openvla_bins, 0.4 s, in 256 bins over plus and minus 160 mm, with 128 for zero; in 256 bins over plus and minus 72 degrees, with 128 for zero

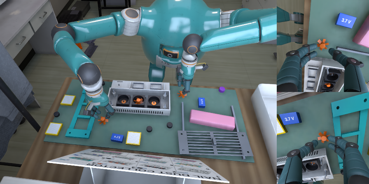R -148 94 799, 4 64 76, -96 -20 21, 26, tips 0 -22 146, 12 21 147, -12 21 147. L 201 -20 876, 3 65 76, 4 76 -65, 30, tips 0 24 145, 12 -23 146, -12 -23 146. Base. Camera 1519, -3 -65 -76

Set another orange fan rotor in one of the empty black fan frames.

128 140 142 127 129 128 20 128 132 128 128 124 128 128 123 128 128 128 128 128 128 128 61 128 128 128 128 128 128 128 128 128 128 128 128
